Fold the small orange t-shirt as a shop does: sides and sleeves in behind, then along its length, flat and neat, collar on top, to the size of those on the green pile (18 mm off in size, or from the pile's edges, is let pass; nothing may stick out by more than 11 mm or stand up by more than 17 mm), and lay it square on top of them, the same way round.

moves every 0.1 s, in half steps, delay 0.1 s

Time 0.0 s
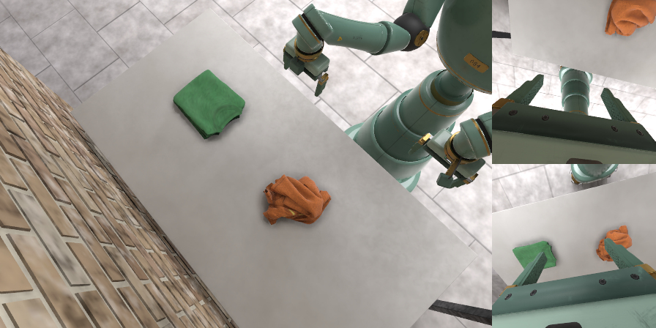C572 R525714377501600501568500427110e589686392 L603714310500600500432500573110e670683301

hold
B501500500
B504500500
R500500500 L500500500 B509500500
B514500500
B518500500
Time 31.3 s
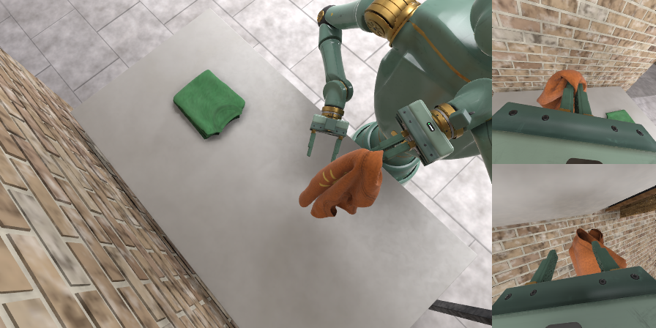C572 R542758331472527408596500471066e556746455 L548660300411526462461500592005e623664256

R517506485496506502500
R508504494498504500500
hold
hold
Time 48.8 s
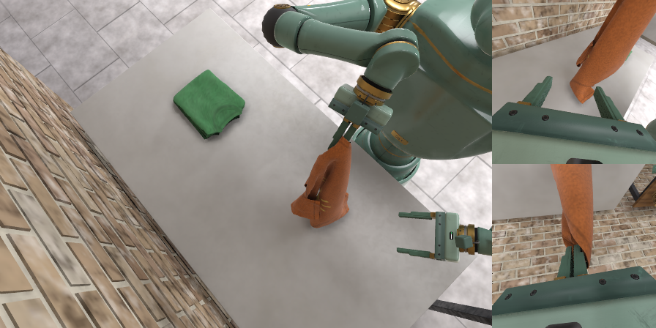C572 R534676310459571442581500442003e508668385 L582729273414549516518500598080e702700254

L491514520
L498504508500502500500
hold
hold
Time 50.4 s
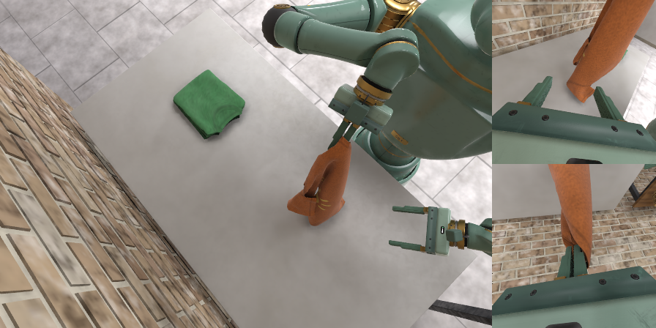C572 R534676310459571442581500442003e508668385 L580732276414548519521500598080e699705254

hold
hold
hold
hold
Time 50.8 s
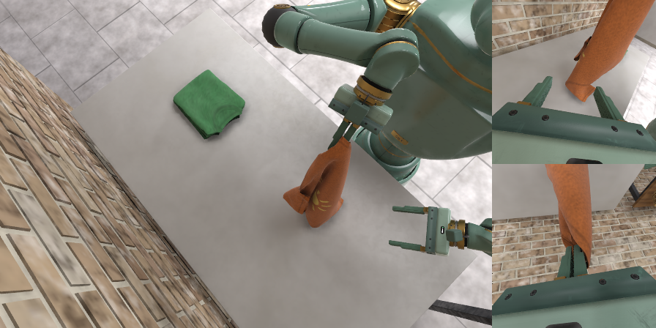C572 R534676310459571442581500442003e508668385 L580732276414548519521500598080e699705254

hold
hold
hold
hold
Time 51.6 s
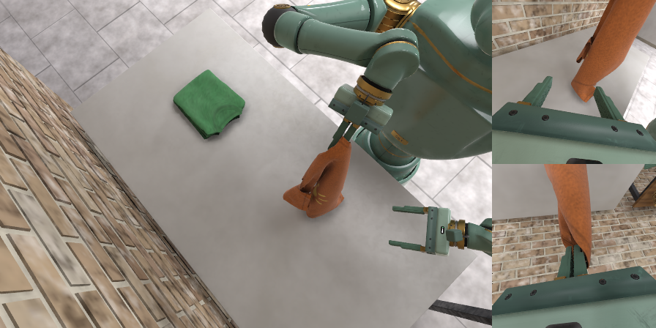C572 R534676310459571442581500442003e508668385 L580732276414548519521500598080e699705254

hold
hold
hold
hold
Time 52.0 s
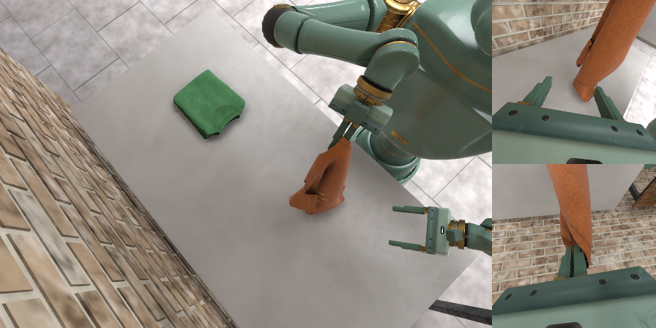C572 R534676310459571442581500442003e508668385 L580732276414548519521500598080e699705254

hold
hold
hold
hold
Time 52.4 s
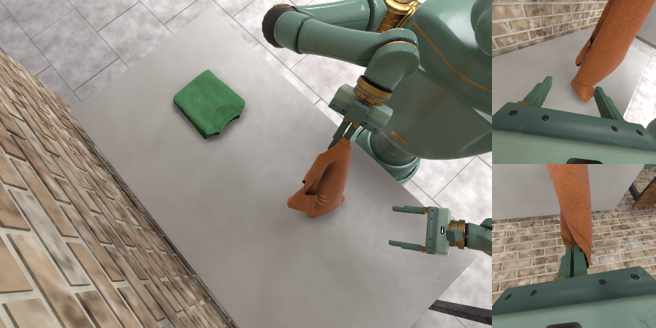C572 R534676310459571442581500442003e508668385 L580732276414548519521500598080e699705254

hold
hold
hold
hold
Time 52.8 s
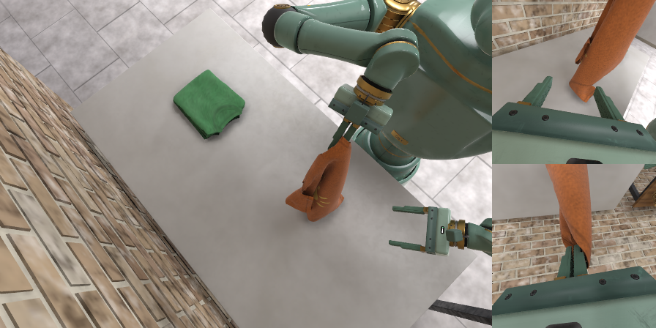C572 R534676310459571442581500442003e508668385 L580732276414548519521500598080e699705254

hold
hold
hold
hold
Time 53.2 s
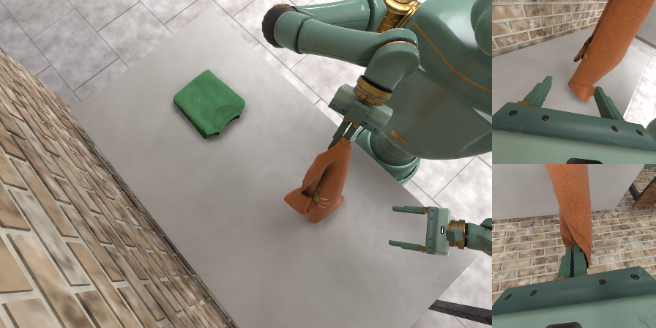C572 R534676310459571442581500442003e508668385 L580732276414548519521500598080e699705254

hold
hold
hold
hold
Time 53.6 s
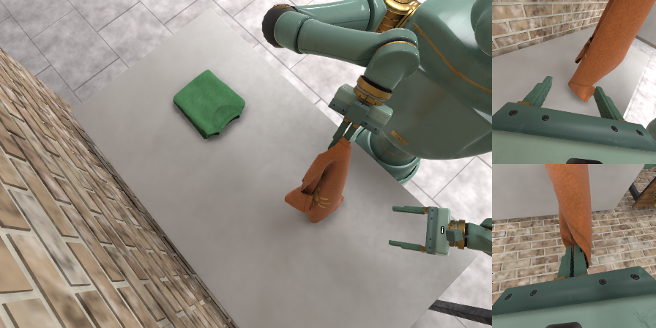C572 R534676310459571442581500442003e508668385 L580732276414548519521500598080e699705254

hold
hold
R500498500500494500500
R502498500500488500500
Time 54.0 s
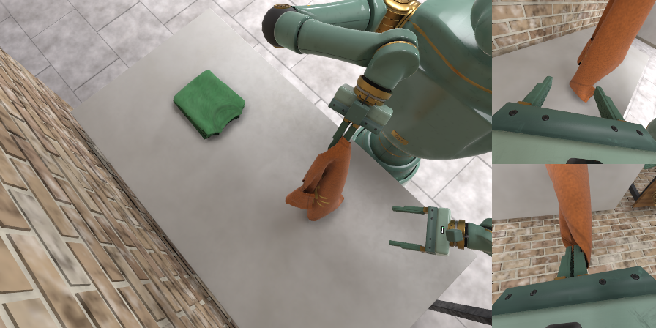C572 R534676310459571442582500442003e508668385 L580732276414548519521500598080e699705254

R502498502500482500500
R504498502500478500500
R504498502500474500500
R504496502500474500500
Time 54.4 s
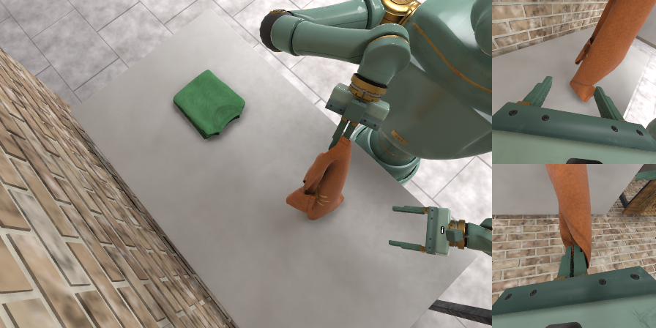C572 R535676310468571437589500454003e507672386 L580732276414548519521500598080e699705254

R504496502498474500500
R504498502498476500500e496540498
R504498504500476500500
R504496502500474500500
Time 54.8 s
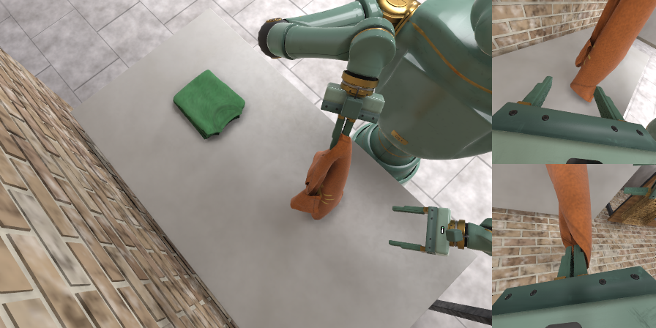C572 R535675310480571432596499471003e505680387 L580732276414548519521500598080e699705254

R504496504500474500500
R504498504500474500500
R504498504500476500500
R506498502500476500500e502528492
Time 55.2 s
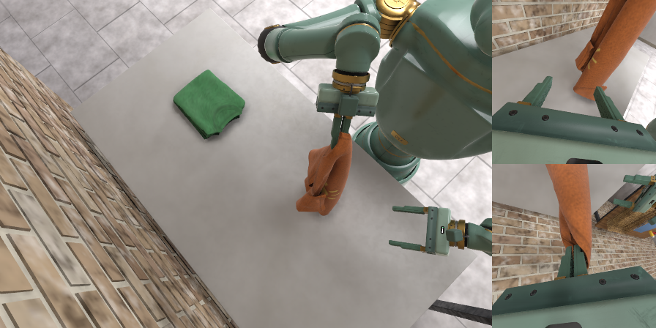C572 R536675311493571430599499490003e505686387 L580732276414548519521500598080e699705254

R506496504500474500500
R504496504500474500500
R504496504500476500500
R506498504500476500500
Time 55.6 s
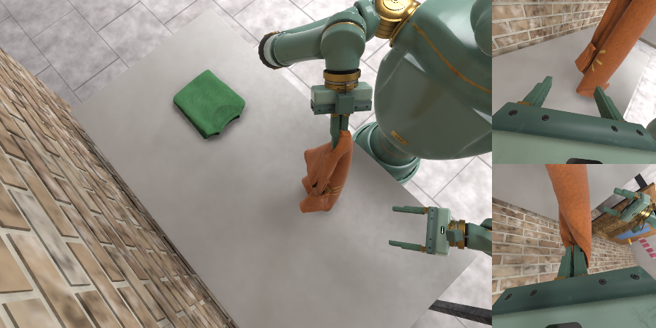C572 R536674312506571430600499508003e505691386 L580732276414548519521500598080e699705254

R506498506500474500500
R504498506500474500500
R504496506500474500500e504514490
R504496506500474500500
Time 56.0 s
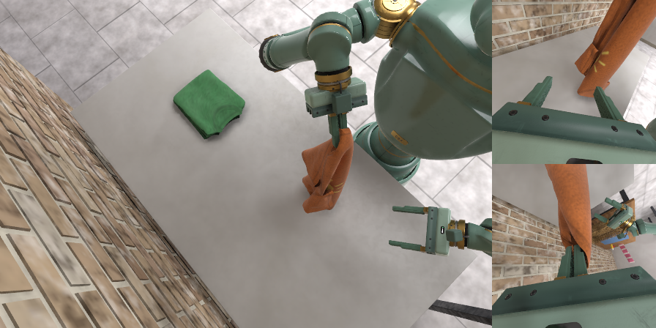C572 R537674313519571432596500526003e506694385 L580732276414548519521500598080e699705254

R504498504500476500500
R504496506500476500500
R504496506500474500500
R504498506500474500500
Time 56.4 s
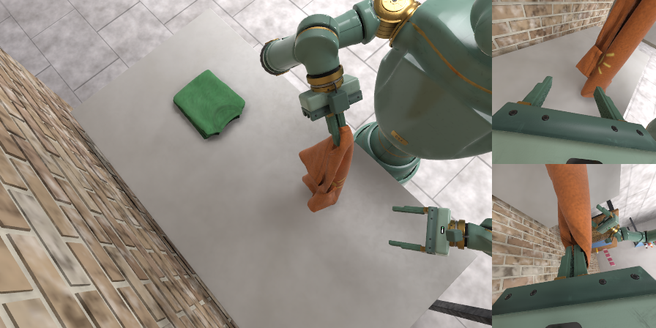C572 R538674314531571436590499544003e506696384 L580732276414548519521500598080e699705254

R504498506500476500500
R504496508500476500500
R504496508500476500500
R502498506500478500500
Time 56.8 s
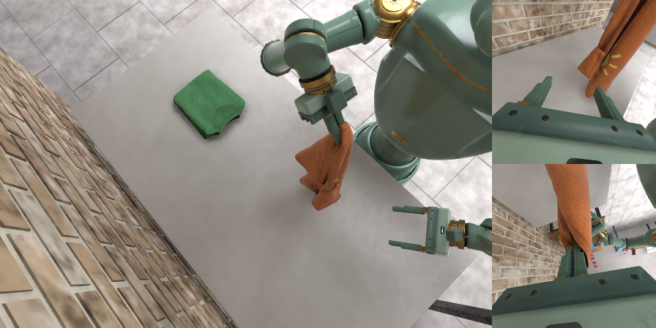C572 R539673315542571443581500559003e507696383 L580732276414548519521500598080e699705254

R502498504500484500500e504502490
R502498504500490500500
R502498502500494500500
hold
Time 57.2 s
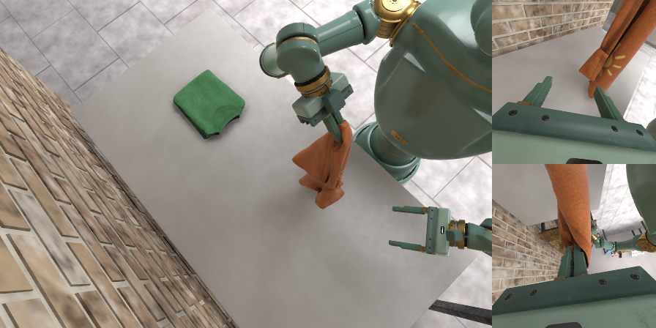C572 R539673316548570448574500567003e507696382 L580732276414548519521500598080e699705254

hold
hold
hold
hold
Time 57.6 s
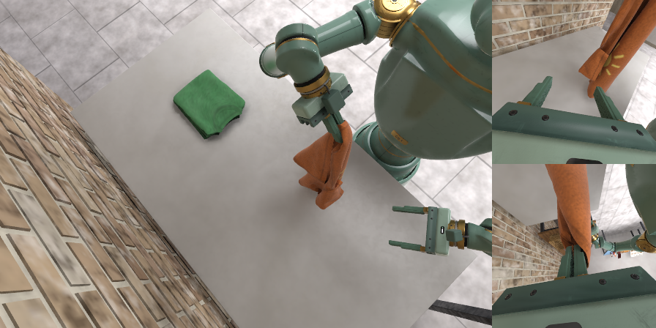C572 R539673316548571448574500568003e507695382 L580732276414548519521500598080e699705254

hold
hold
hold
hold
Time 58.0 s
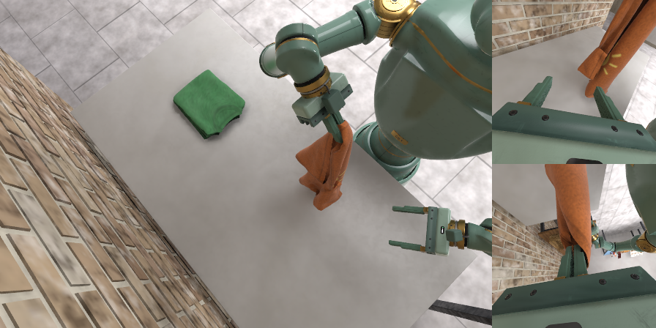C572 R539673316548571448574500568003e507695382 L580732276414548519521500598080e699705254

hold
hold
hold
hold
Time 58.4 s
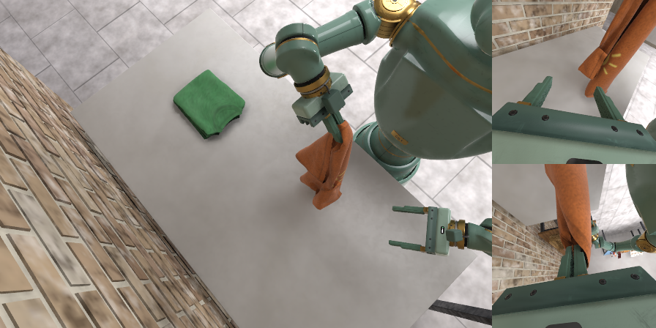C572 R539673316548571448574500568003e507695382 L580732276414548519521500598080e699705254

hold
hold
hold
hold
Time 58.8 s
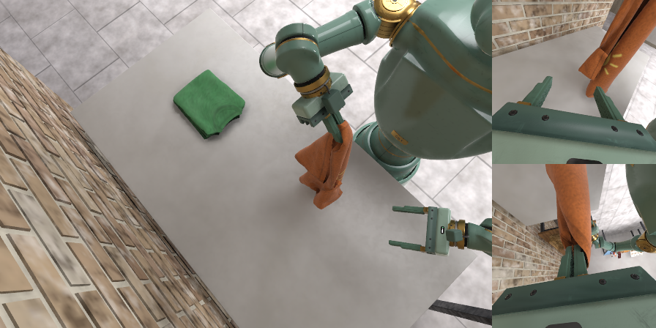C572 R539673316548571448574500568003e507695382 L580732276414548519521500598080e699705254

hold
hold
hold
hold
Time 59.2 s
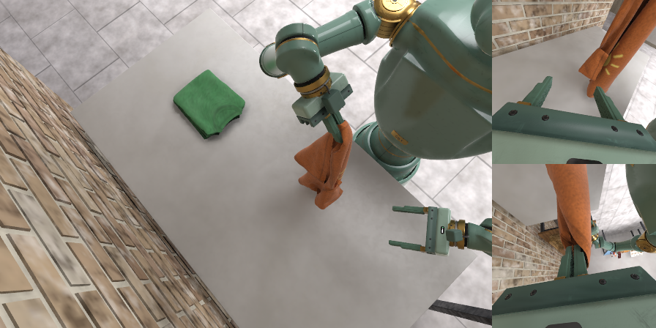C572 R539673316548571448574500568003e507695382 L580732276414548519521500598080e699705254

hold
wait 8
R500500500500496506500
R498500500499492512500e496480504
R496500498501488518500
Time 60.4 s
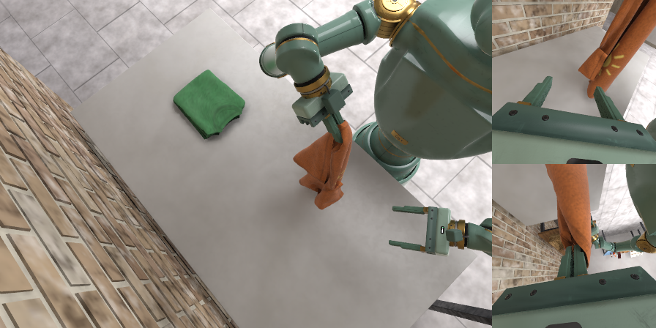C572 R539673316548571449573501568003e507695381 L580732276414548519521500598080e699705254

R494502496501486522500e496464506
R494502496501484524500e496458510
R494502496501484524500
R492502496501484524500e500462504
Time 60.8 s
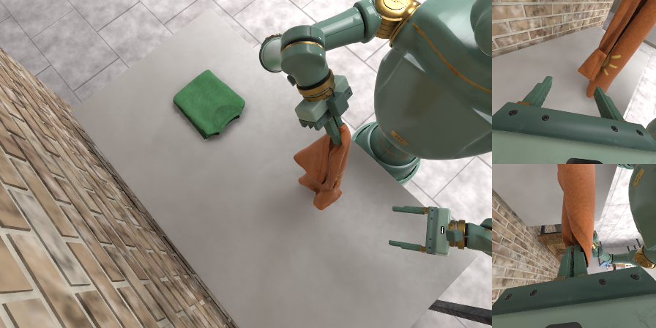C572 R538674315541578454565510575003e506688383 L580732276414548519521500598080e699705254

R492502494501484524500e500460506
R492500496501486524500e500464508
R494500496501486524500e504466496
R492500496501484526500
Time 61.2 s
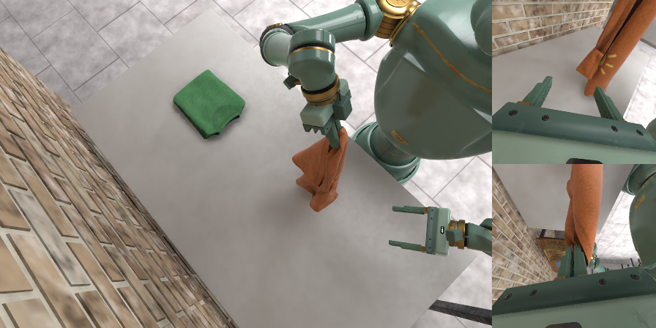C572 R536674313532585459553520582003e506680384 L580732276414548519521500598080e699705254

R492500496501484526500e504470502
R492502496501484524500e504466504
R492500496501484524500e506466500
R492498494501484524500e506476496
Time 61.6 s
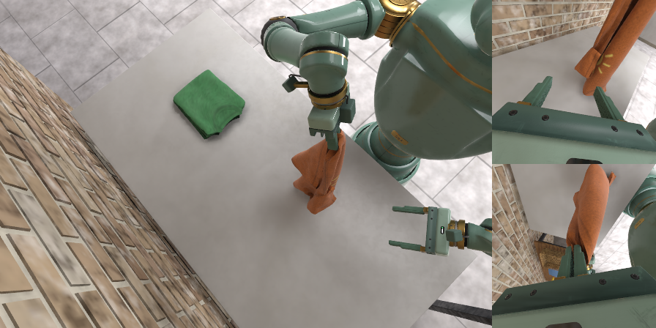C572 R534675312521590463539527588003e507674383 L580732276414548519521500598080e699705254

R492498494501484524500e506476496
R492502494501484524500e506476500
R492498494501484526500e506476502
R492500496501484526500e506480500
